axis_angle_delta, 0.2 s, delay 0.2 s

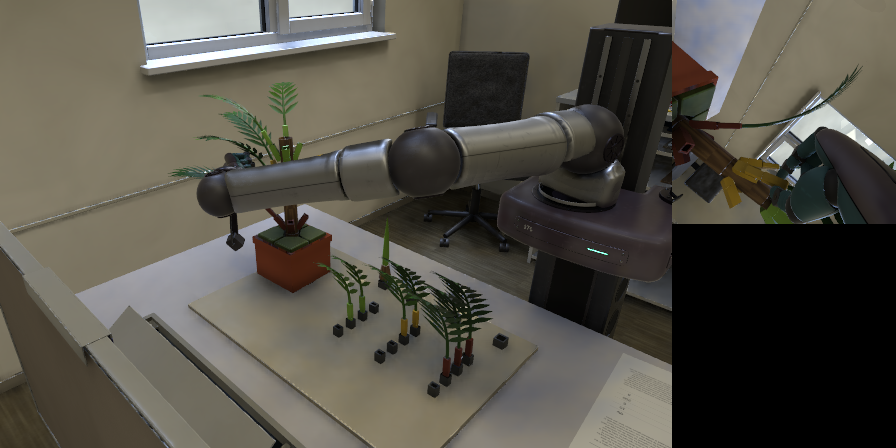R 340 -525 277, -99 -6 -8, 8 -98 -17, 1, tips 16 36 124, 16 58 125, 6 45 63, -10 43 56, -22 42 50. Base. Camera 969 297 673, -64 -63 -45, -70 71 -1

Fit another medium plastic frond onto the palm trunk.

position: 1.0 -0.2 1.8; rotation: 0.36 0.63 0.69 0.8; gripper: 0.0; thumb: 0.2 1.1 -0.4; index: 0.2 -1.0 -0.3; middle: 0.0 0.0 0.0; ring: 0.0 0.0 0.0; little: 0.1 -0.1 0.1
base: 0.0 0.0 0.0
